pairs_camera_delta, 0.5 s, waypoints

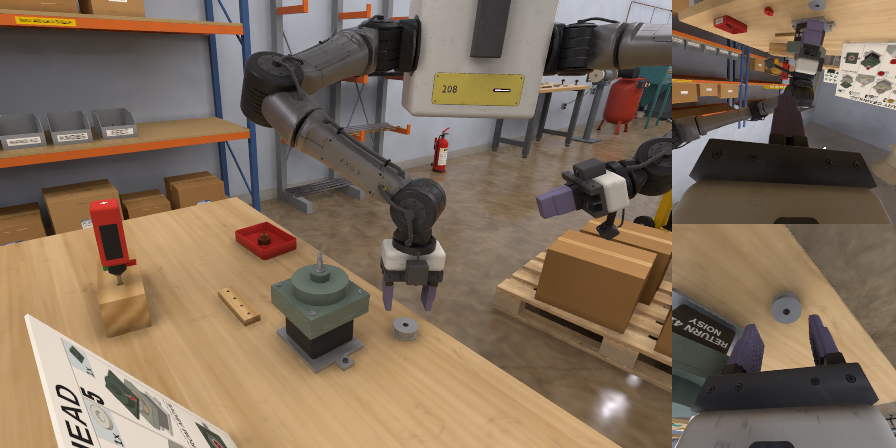R 122 129 685, -3 91 41, 100 2 4, 57. L 357 -31 673, -92 35 20, -5 40 -91, 0. Base. Camera 467, 2 -91 -41

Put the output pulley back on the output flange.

R: position x=+0 y=+55 z=+24 rotation rx=-0.1 ry=+0.9 rz=+0.1 | L: position x=+0 y=+0 z=+0 grip=+1 | base forward=+0 left=+0 turn_left=+0.0
